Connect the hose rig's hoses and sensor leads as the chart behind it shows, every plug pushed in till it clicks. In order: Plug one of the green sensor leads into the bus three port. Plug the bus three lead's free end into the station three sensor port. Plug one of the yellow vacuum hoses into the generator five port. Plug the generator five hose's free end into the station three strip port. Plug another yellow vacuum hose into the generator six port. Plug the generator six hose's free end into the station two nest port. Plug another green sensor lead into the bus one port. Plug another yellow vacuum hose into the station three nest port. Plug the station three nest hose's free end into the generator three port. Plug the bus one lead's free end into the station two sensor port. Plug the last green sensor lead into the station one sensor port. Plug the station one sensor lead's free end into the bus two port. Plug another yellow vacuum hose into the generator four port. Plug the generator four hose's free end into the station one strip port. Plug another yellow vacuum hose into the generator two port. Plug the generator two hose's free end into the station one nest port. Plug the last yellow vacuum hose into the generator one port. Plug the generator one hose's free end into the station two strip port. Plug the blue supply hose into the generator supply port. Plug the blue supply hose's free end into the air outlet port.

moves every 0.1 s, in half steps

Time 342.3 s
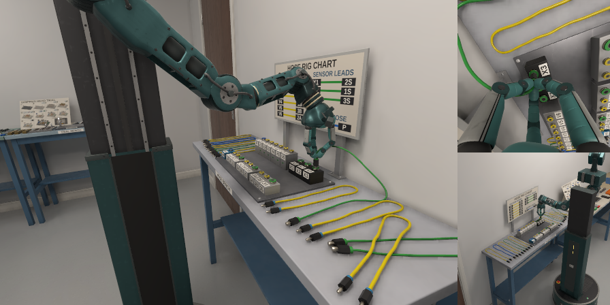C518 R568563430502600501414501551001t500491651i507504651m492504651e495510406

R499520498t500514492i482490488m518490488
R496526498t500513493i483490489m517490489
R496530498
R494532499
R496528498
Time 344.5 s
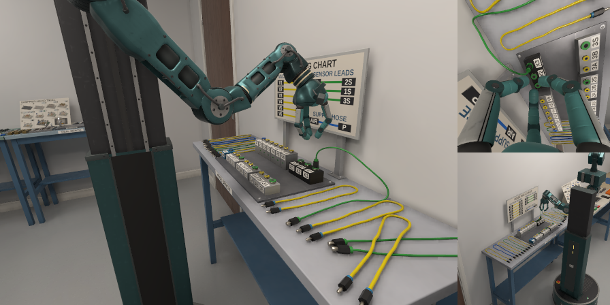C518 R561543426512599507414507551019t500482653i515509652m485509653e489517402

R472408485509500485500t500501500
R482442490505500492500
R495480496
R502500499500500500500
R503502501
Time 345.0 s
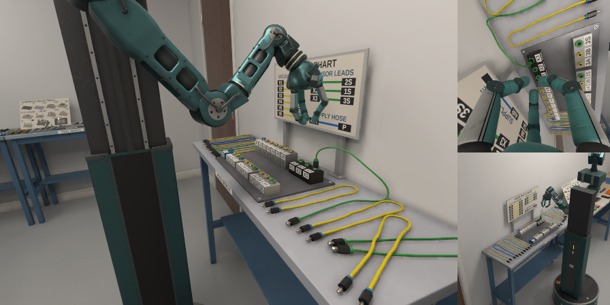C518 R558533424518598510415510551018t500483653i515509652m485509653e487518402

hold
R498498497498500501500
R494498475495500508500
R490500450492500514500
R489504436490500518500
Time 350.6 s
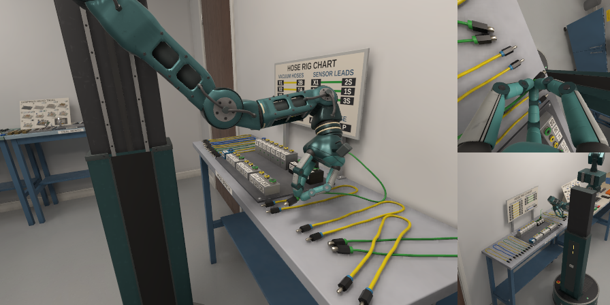C518 R540568378445579473426469560002t500491652i508505650m492505652e495517388

R492428521503500493500
R492440517507498489500
R493454511507494481500
R494464509507490477500
R494462509506488472500
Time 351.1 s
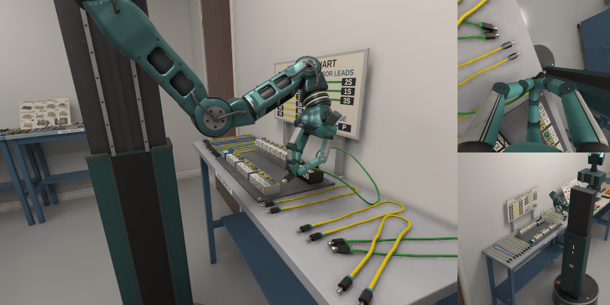C518 R539554382461589475418479554002t500491652i508505650m492505652e489522388

R492458510509488469500
R491454513510490468500
R490452514513492468500
R489452516513494468500
R489454521516494469500
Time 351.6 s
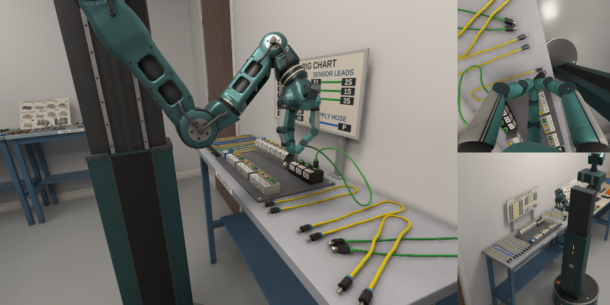C518 R537543385489598482411498546002t500491652i508505650m492505652e479528387

R487456529519494469500
R484460536522496472500
R479468546525496475500
R477476557527496479500
R474490564528498480500
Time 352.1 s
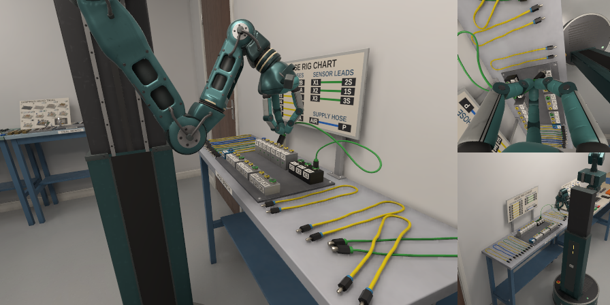C518 R533533399517598506411513544002t500491652i508505650m492505652e472531387

R475504565528498480500
R477518557525496475500
R482530547521496470500
R485546533520496468500
R488556522519494469500
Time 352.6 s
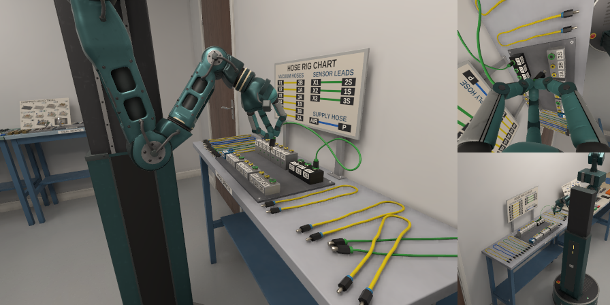C518 R529541412540588526414526545002t500491652i508505650m492505652e451538381

R492562510518494472500
R497564502516496473500
R499562498512498478500
R499560498509498485500
R499554498
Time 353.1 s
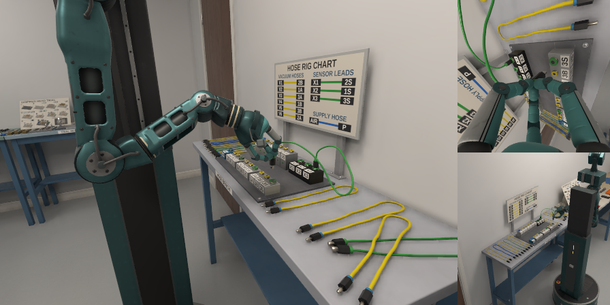C518 R528557413554576537418536545002t500491652i508505650m492505652e429538368

R499546498
R500528500
hold
R500502500
hold
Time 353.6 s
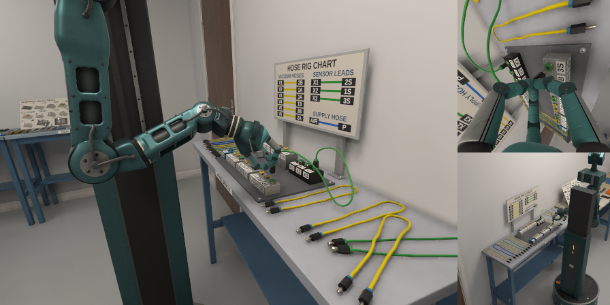C518 R528561413554576537419536545002t500491652i508505650m492505652e427537366

hold
hold
hold
hold
R502502499501494497500
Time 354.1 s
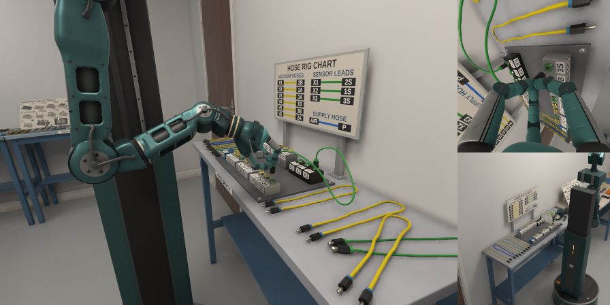C518 R528561413554575537418536545002t500491652i508505650m492505652e427537366

R501504497500488496500
R501506497500486496500
R501504497502486496500
R501504497502484496500
R499504498501486494500
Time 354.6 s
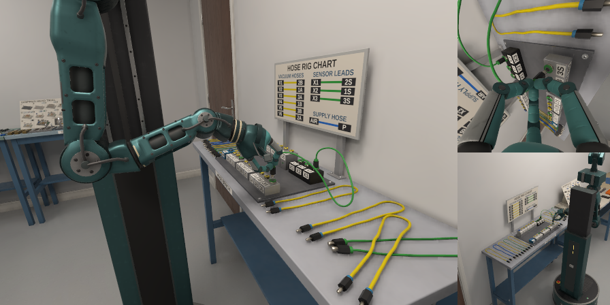C518 R528563413551573545414539534002t500491652i508505650m492505652e424537367

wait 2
R500500500
hold
R502502499
R502506499501498502500
R500508500
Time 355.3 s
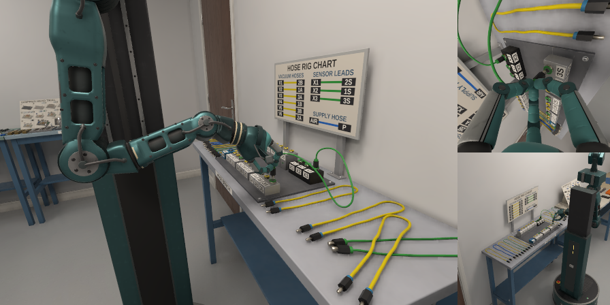C518 R528564413551573546414540532002t500491652i508505650m492505652e423537367

R500508500501498502500
R500508500
R500508500
R500508500
R500510500
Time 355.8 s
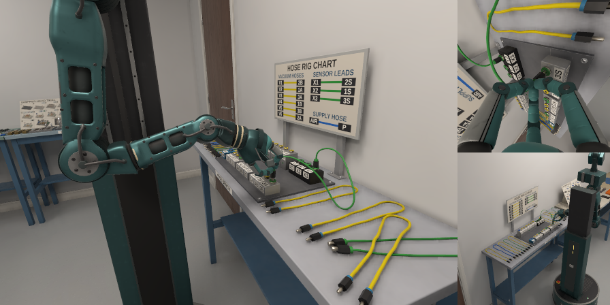C518 R528566413550573547413539532002t500491652i508505649m492505652e423537367

R499510498
R499512498
R499514498
R499516498
R499514498
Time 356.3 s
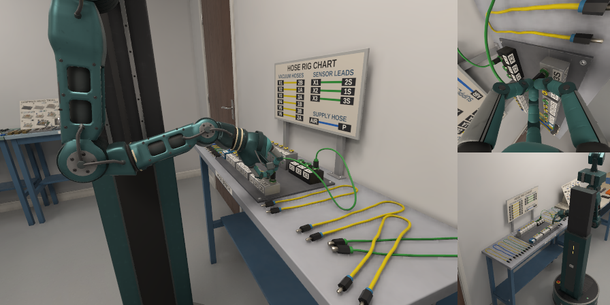C518 R528567413550572548414539532002t500491652i508505649m492505651e423537367

hold
R500512500
hold
hold
R499504498
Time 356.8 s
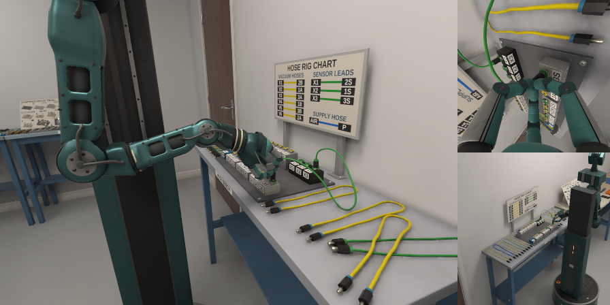C518 R528567413551572548414539532002t500491652i508504649m492505651e423537367

R499498498496500505500
R503498501487498510500t500501499i501500501m503498498
R504498502478494518500t500497500i503502502m499501500
R504496502476490522500t500494501i505503503m496503501
R505496504474490523500t500494501m495503501
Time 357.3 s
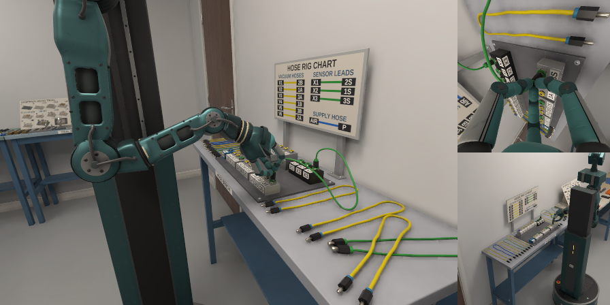C518 R528567412540583539409533524007t500488652i510506651m490506652e429538370

R507494507474490523500t500495501
R506492510476490522500t500498500m498501500
R505494508476492522500
R505494508473492521500t500501500
R507494507473490521500
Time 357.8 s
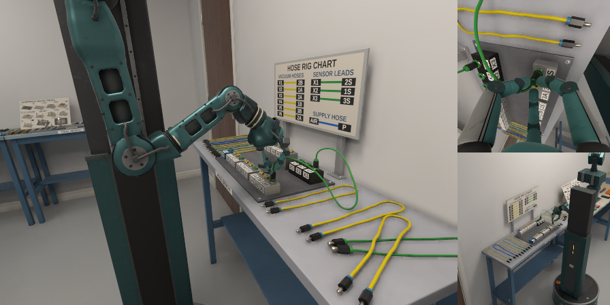C518 R529566414519596521402517510014t500484652i513507652m486508652e446538377

R507496507474490523500t500502500i498499500m502499500
R506498506476492522500t500505500i496497500m504498500
R505498504478492521500t500505500
R502498503485496514500t500501500i499499500m501500500
R500500500t500507496i490494494m509495495
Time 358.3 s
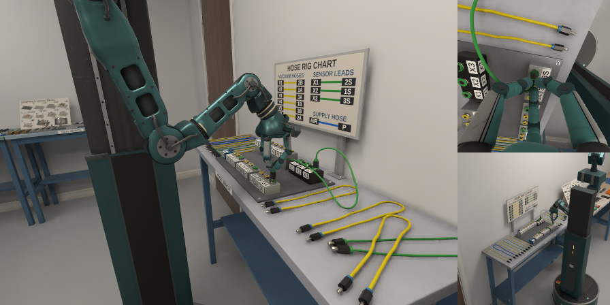C518 R530565415500600502400500501006t500489653i509505653m490506652e460535385

R497502499t500502500i499499500m502499500
R499504498t500505498i495497497m505497497
R499506498t500512493i487492491m514492491
R499510498t500518489i480488485m521488485
R498514501t500516491i483490488m518490488
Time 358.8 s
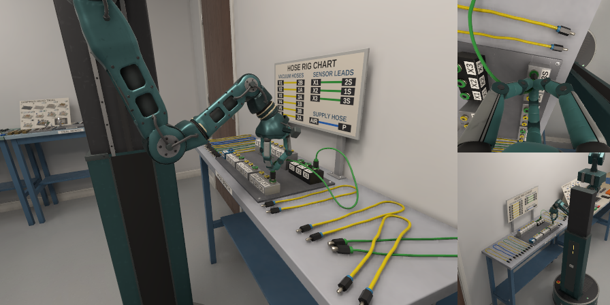C518 R530566415500600502400500501000t500490651i505503650m493504650e459536385

R497522499t500516491i482490487m518490487
R499528498t500517491i482489487
R498532497m518490487
R499528498i481489487
R497532499t500517490i481489486m519489486
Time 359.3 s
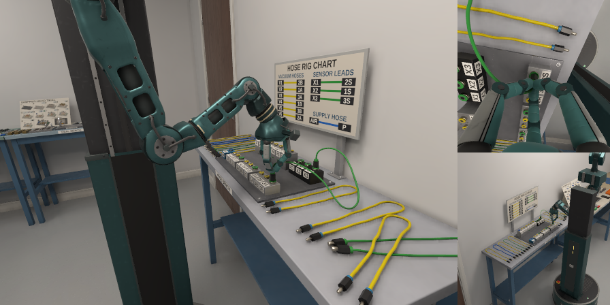C518 R530567414502600502400502501000t500491651i505503650m494504650e459536384

R496532498t500518490i480489486
hold
Rt500519489i478487484m521488484
Rt500520489
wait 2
R500514500
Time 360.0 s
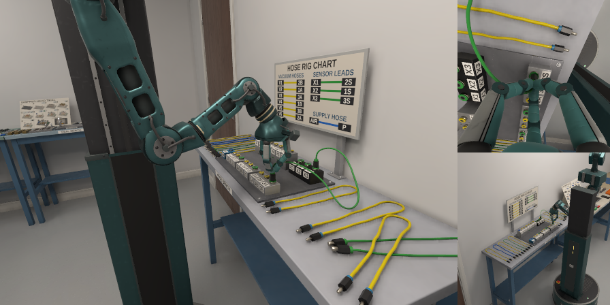C518 R530568414502600502400502501000t500491651i505503650m494503650e458536384

R501500502t500519489
R501496502t500513493i485491490m514492490
R500494500t500501498i498499498m502499498
R495484496t500493501i508505502m492504502
R493474488t500492501i510506502m491505502
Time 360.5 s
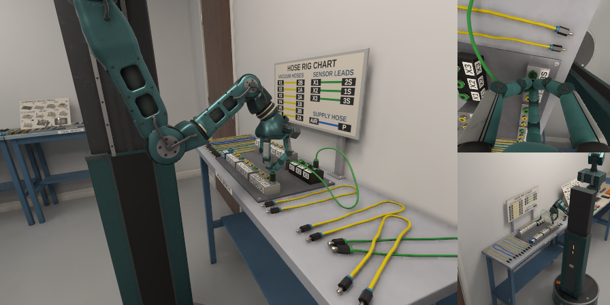C518 R529566414500600501400500501004t500488652i507504650m491505651e459536385

R488462481503500498500t500493501i510506503m492505502
R486454478508500495500t500495501i504503501m496502501
R486442473514500492500t500499500m499500500
R485434472517500489500t500501500
R482430471517500489500
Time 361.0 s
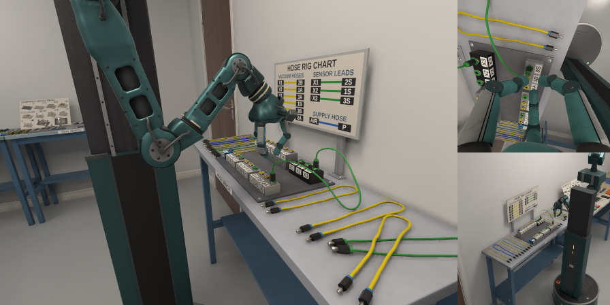C518 R526552408507599511400506502019t500481653i515509652m484509652e457536382

R484436475515500493500
R490460485510500496500t500501500
hold
R500500500
hold
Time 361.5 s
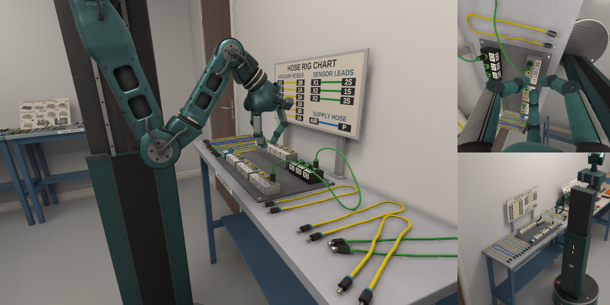C518 R524543405510598518401510502018t500483653i515509652m484509652e458536380

B499500500
B491500500
R500500500 B477500501
B462500502
B451500502
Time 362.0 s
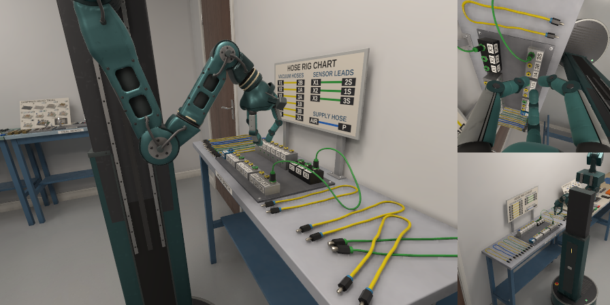C518 R522543412510598519400510502018t500483653i515509652m485509652e455536389

B445500502
B445500502
B451500502
B463500502
B478500501
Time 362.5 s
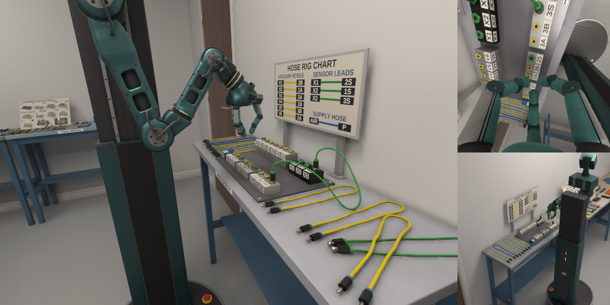C518 R512543441510598518401510501018t500483653i515509652m484509652e447536414

hold
hold
hold
hold
hold
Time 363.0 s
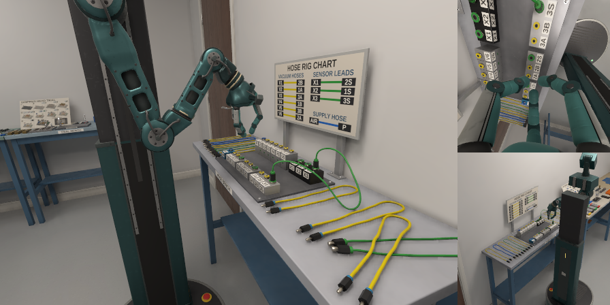C518 R512543440510598518400510501018t500483653i515509652m485509652e446536415

hold
hold
hold
hold
hold
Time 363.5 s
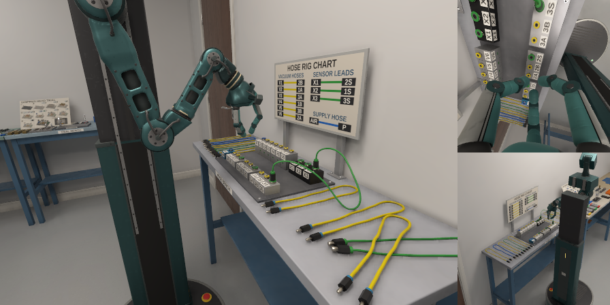C518 R512543441510598518400510501018t500483653i515509652m485509652e446536415

R510500482496506505500
R523500465492512510500
R531498452490516514500
R535500447489520516500
R536500444486522518500
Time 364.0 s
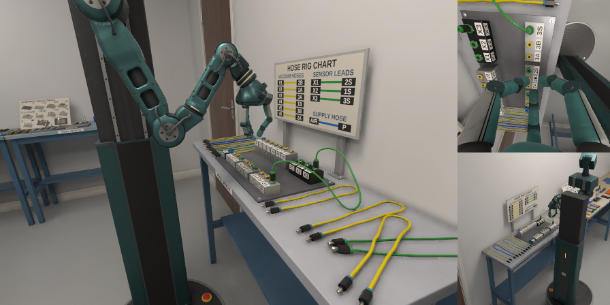C518 R518543431502599511401501512018t500483653i515509652m485509652e455534416

R534500446484524519500
R534500446485524517500
R535502443482526513500
R534504446481526514500
R534508448482526516500
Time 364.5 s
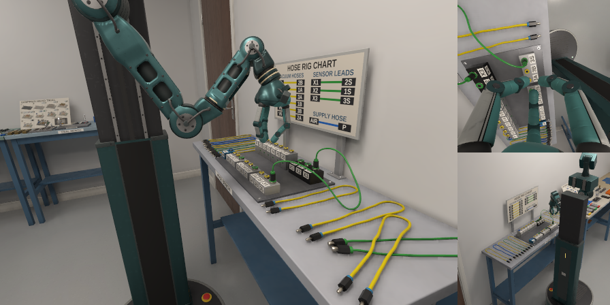C518 R527544415485599496408488538018t500483653i515509652m485509652e468528416

R531514452483524518500
R529518456485524521500
R524520464488522522500
R522524467489522524500
R518536472488522522500
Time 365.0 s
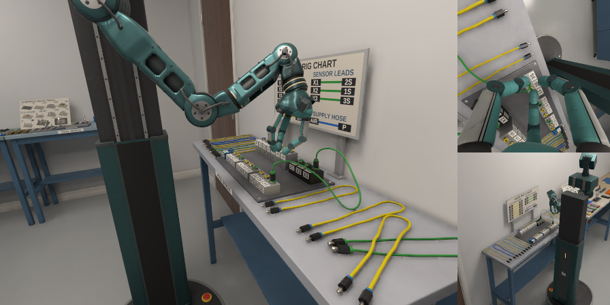C518 R533549405466593490421477557018t500483653i515509652m485509652e480520414

R516548476487524520500
R514558482487522517500
R512560485489520516500
R508558490490518514500
R505556492490514511500
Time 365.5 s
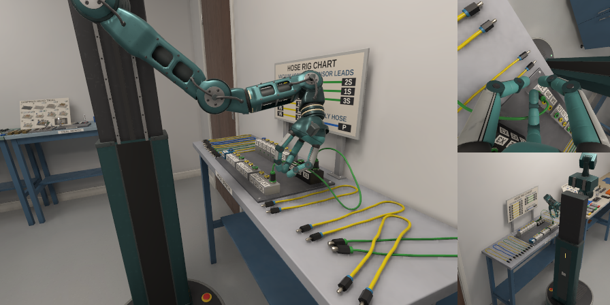C518 R536564400447584489440472575018t500483653i515509652m485509652e490512414

R501554497494508506500
R499550498
R499530498
R500510500
hold
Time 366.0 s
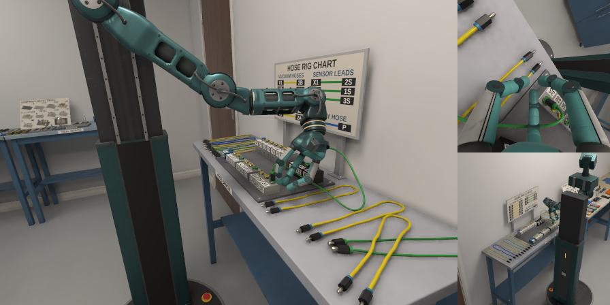C518 R536573399445583489442472576018t500483653i515509652m485509652e493508414

hold
R489514497500504500500
R476532496500510500500
R469542496500514500500
R469542496500514500500
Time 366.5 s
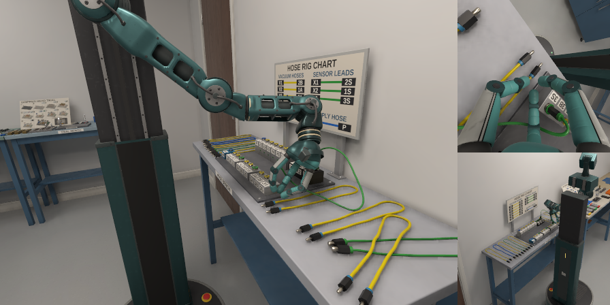C518 R531579399445583493448472581018t500483653i515509652m485509652e490511413

R477540498
R487538499500504500500
R494528499
R498522501
R497520502t500502501i496498500m502499501
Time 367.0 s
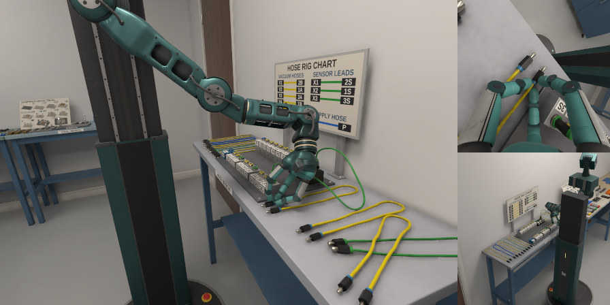C518 R529585398445583494450473582013t500488650i515509652m488507651e491511412

R495520503
Rt500500502i499500500m501500502
Rt500501502m502499502
Ri500500499
Rt500499500i495497497m502499499
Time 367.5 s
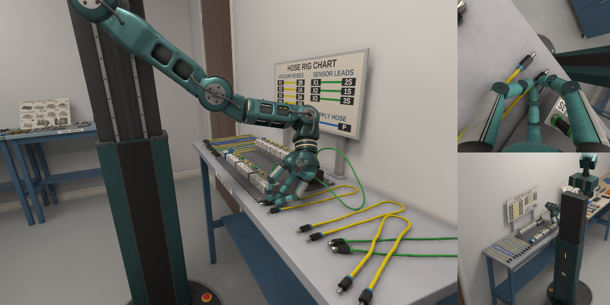C518 R530585398445583494450473582009t500491652i515509652m490506652e491510412

Rt500504498i490494496m507496496
Rt500505498i490494496m508496496
R494514501t500503499i492495497m506497497
R494504501
R494494501
